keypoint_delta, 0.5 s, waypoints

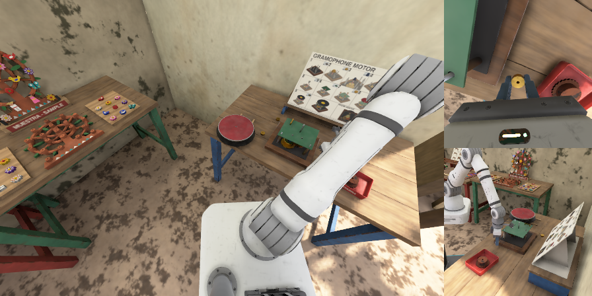R 531 678 410, 0 100 0, 100 0 -10, 26. Base. Camera 740, 0 81 58, 100 0 0

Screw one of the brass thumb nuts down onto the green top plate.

R467445523533500480464501522 B500500500
